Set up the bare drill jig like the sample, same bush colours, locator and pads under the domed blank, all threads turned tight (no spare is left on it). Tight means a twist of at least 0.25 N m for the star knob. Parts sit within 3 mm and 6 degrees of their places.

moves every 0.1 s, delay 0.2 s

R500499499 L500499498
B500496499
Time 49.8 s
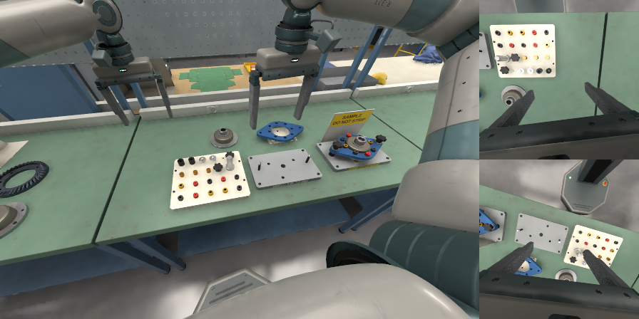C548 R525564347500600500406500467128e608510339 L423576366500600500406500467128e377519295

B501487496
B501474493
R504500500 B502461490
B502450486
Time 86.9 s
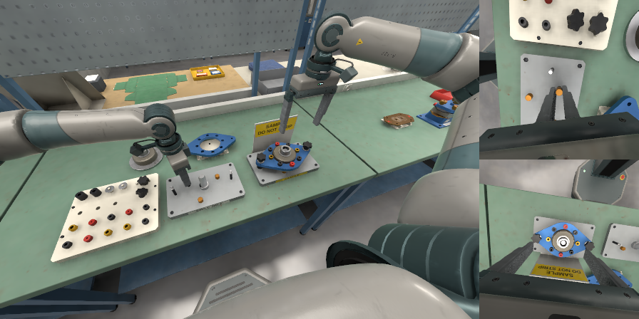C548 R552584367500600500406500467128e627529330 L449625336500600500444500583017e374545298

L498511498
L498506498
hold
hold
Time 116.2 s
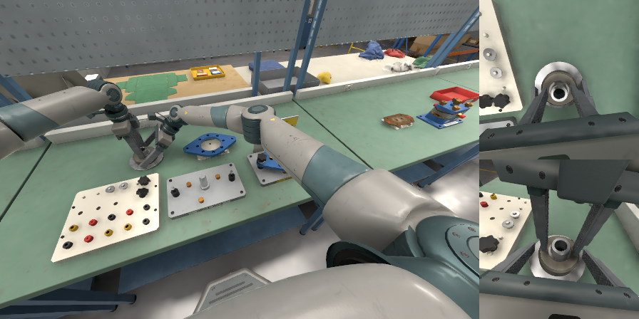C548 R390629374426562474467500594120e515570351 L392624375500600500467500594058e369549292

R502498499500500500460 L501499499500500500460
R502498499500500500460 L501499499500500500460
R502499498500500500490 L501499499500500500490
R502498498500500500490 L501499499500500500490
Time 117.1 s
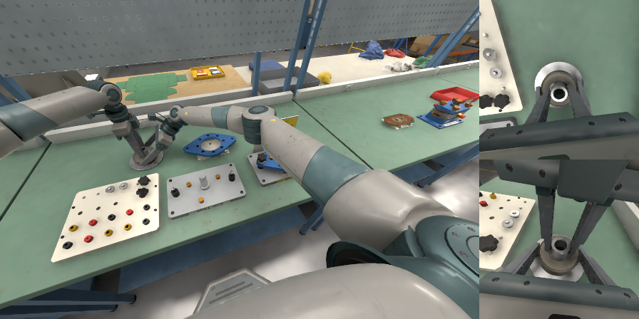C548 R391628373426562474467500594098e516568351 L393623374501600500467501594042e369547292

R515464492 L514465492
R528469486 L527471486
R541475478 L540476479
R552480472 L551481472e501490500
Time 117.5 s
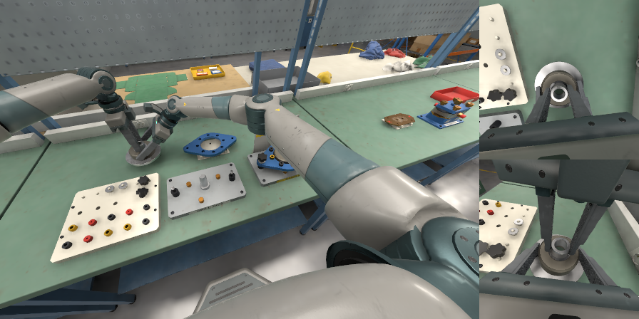C548 R392619373426562475467500595098e519562354 L394614373500600500467500595042e368543291

R558482468 L557483468e504489503
R560483466499499501500 L559484467e505489503
R560483466 L559484466e509489507
R560484466 L559485467e512491510
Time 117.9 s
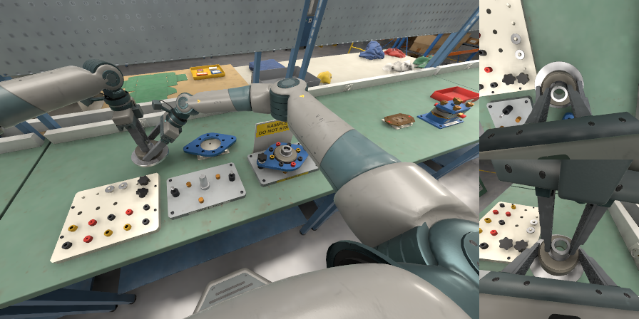C548 R406613365426562476468500595098e538553359 L408608366500600500467500594042e368539290

R560483466 L559485467e515490512
R560484466 L559485467e517489513
R560483466 L559485467
R560483466 L559485467
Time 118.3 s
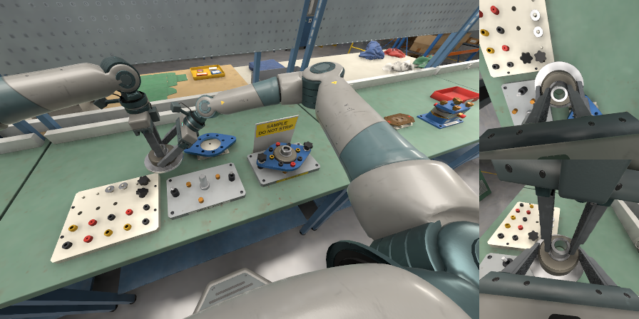C548 R426609355425562476469500595098e558544361 L428604355500600500467500594042e370535292

R559483466 L558484467
R558483466e554485485 L557485467
R558484466e553489483 L557486467
R549493471e545497485 L548495472
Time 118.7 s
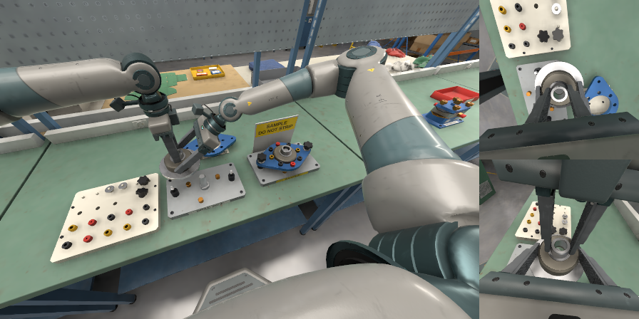C548 R445604344425562476469500595098e576535358 L447599345500600500466500594042e376530297

R535505478e531508491 L534507479
R519512487e515513496 L519514488
R507510493e506514500
Re502510500
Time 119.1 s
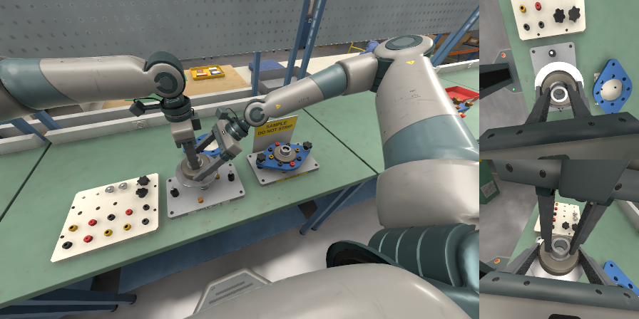C548 R462603335425562475469500595098e591531353 L464598336500600500467500594042e385529304

R500497497
hold
hold
R500500497 L499502498
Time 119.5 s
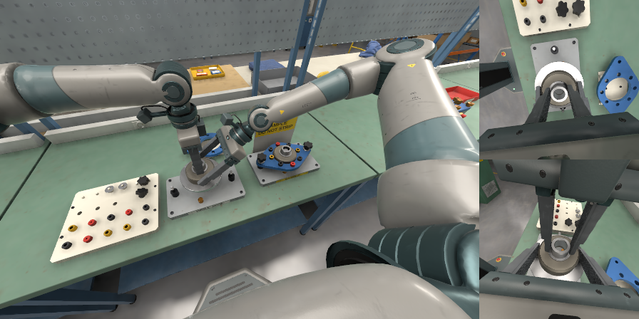C548 R464605334426562475468500595098e593531352 L466600335500600500466500594042e386529304

R498506497 L497508498
R498517496 L497519498
R499526497 L498527498e499517503
R500532497 L499534498e502522505
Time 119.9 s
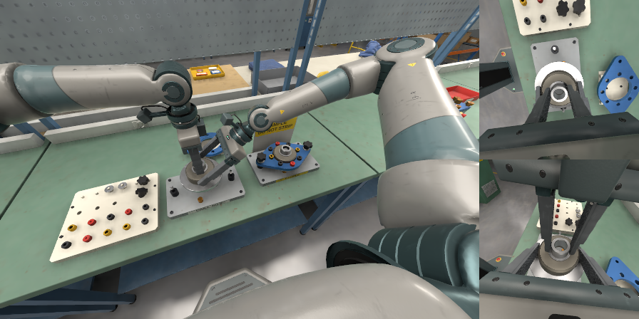C548 R463606334426562475468500595098e592531353 L465601335500600500466500594042e386530304

R501533497 L500534498e501520504
R501525497 L500526498
R501513497 L500515498
R500503497
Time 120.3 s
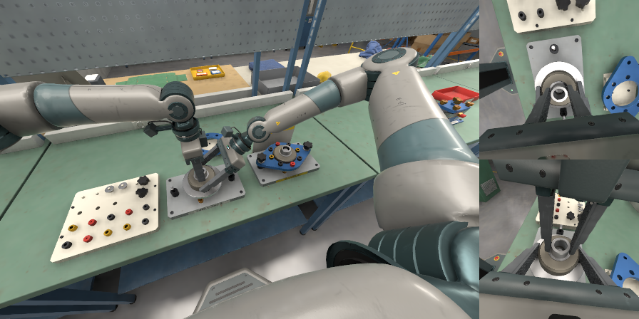C548 R463617334425562475468500595098e589537355 L465612335500600500466500594042e386536305

R500500497500499500500
hold
hold
hold
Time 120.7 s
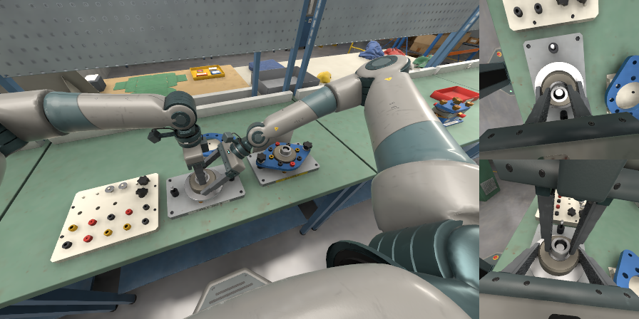C548 R463621334425562475468500595098e589540356 L465616335500600500467500594042e386538305

R500497499500500500500 L499498499500500500500
hold
hold
hold
hold
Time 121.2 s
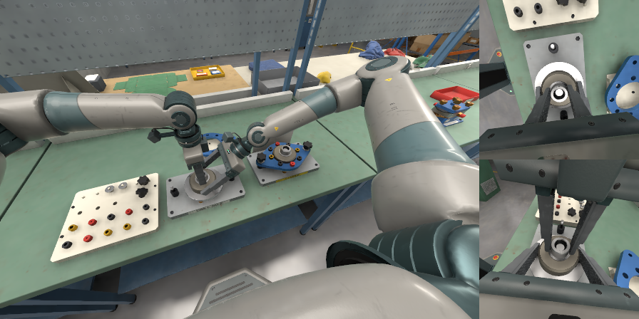C548 R463620334425562475468500595098e589540355 L465615335500600500467500594042e386538305

R500497498 L500497498
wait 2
R500497498500500500517 L500497498500500500514
R500499498 L500499498
hold
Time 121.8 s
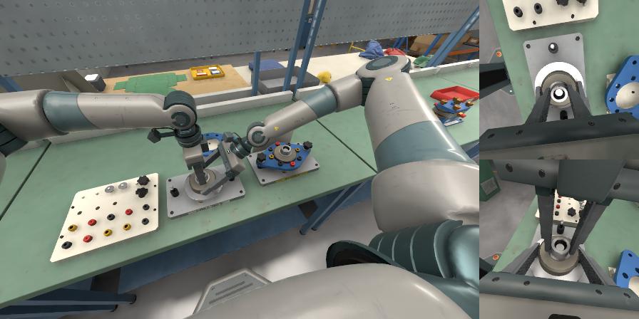C548 R463620334425562475468500595100e589540355 L465615335500600500467500594047e386538305

R504498499 L499497499
R512490502 L499490499
R520480504 L498482501
R527472506 L497478503500500500536
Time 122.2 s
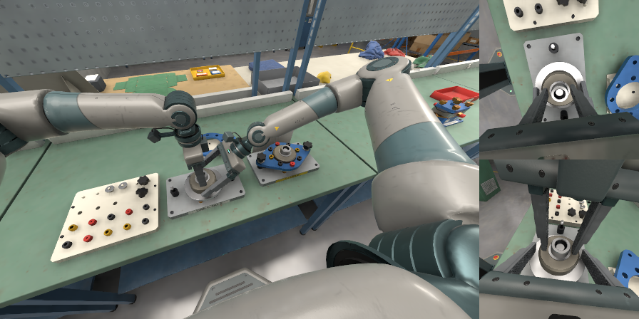C548 R464619335425562474468500595115e591541355 L465614335500600500467500594056e386538305

R529471510501499499500 L495477509
R528473515501499498478 L492480514
R523482525502500493500 L488487523
R517492537504500487500 L483498532
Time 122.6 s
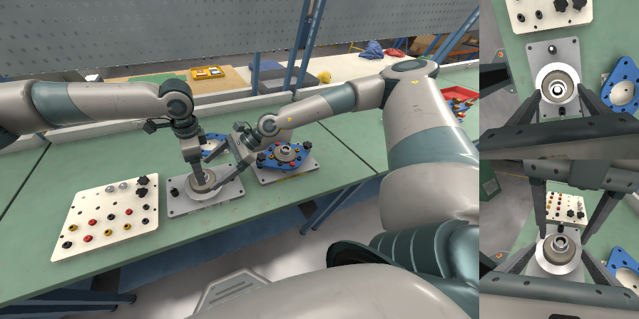C548 R474611338426562475467500594094e603541350 L463607338500600500467500594092e385534305

R512502547506500481500e476471508 L479507538
R509508552508500478500 L477512542
R509511554508500477500 L477512542e504511504
R510511555509500477500 L478512542e508508506
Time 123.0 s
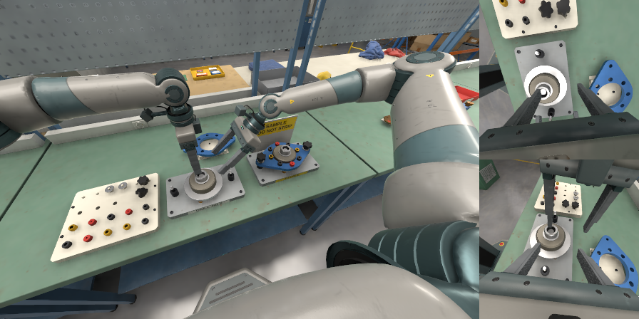C548 R478609350436573477467500594093e603536349 L458608348500600500467501594092e385535305

R510510556509500476500 L479511542e510508507
R510509556509500476500 L479512542
R510509556509501476500 L478512542
R510510556509501477500 L477512542
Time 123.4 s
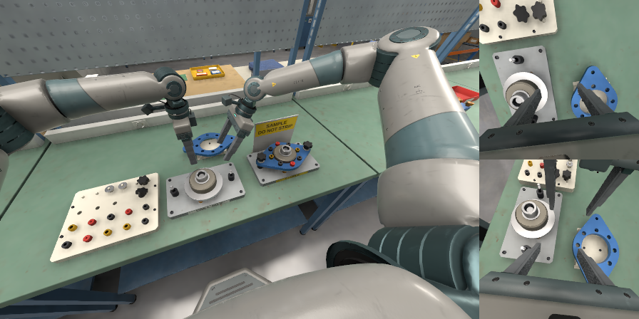C548 R482613369457589485467500594093e589526353 L451612362500600499467501594092e387538306

R510509556509500477500e439490509 L479512540
R510509556509500477500e436494508 L481513536
R509510548508500480500 L484514530
R507514536506500484500 L488515522
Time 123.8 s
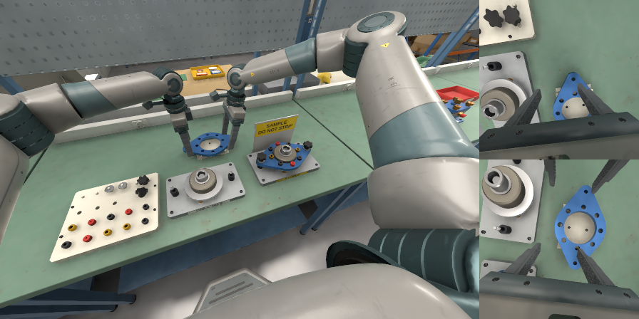C548 R485616388482598493467501594093e572521356 L444616376501600499467501594092e391542309

R505514521504500490500 L492513514
R502509510
L499502502501500501500
hold
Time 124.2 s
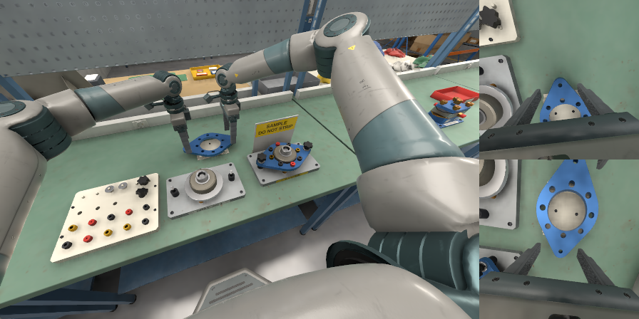C548 R488621399499600499467501594093e557522357 L440621384501600499467501594092e395546311

hold
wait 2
R499499499
R498499499 L499499499
hold
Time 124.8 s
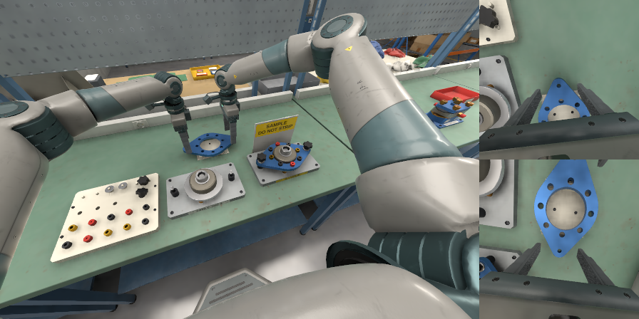C548 R488622400500600500467500594093e555523358 L440622384500600500467500594092e396547311

hold
hold
R500500498 L500500498
R501506499e499512503 L500506498
R502513499501500500493e501520505 L500513497500501500493
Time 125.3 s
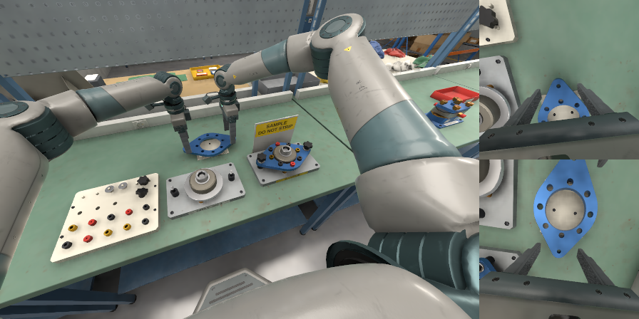C548 R487622400500600500467500594093e555523358 L440622384500600500467500594092e396547311

R502519500e501525506 L500518498
R501520500500500500493e498520504 L500520499
R500515499e496515503 L500515499500500500493
R499509499 L500510498
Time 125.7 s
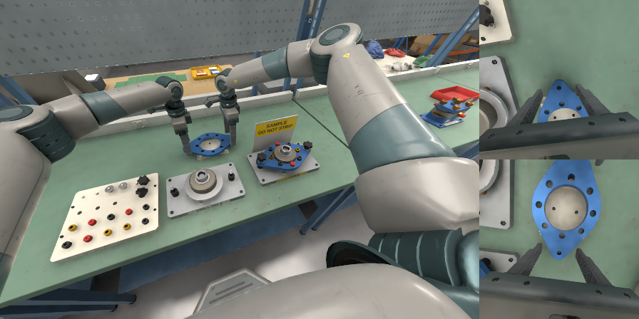C548 R488627400500600500467500594079e556528359 L440627384500600500468500595085e396550311

hold
hold
R500499499
R500499499501500500493 L499499499500500500493
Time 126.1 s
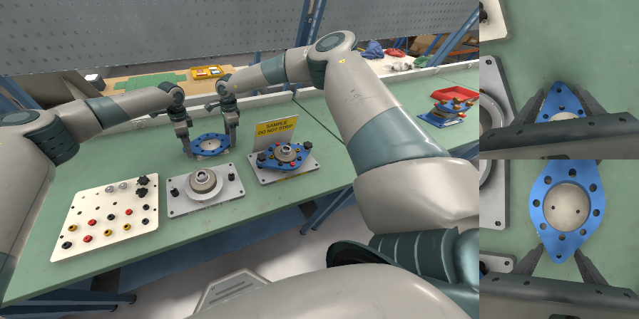C548 R487630400500600500467500594079e555530359 L440630384500600500468500595078e396551311

hold
R500499498500500500493 L500499499500500500493
hold
R498499497500500501493 L502499499501500499493
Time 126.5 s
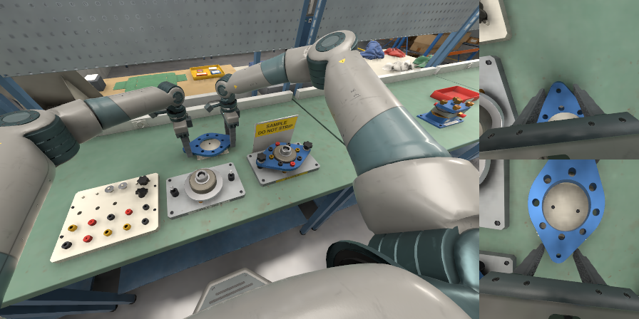C548 R488630401500600500467500594071e555530359 L439630384499600500467500595069e396551311

hold
R496494497 L504494499
R496486497 L504486500
R496473497500500500493 L504473500500500499493
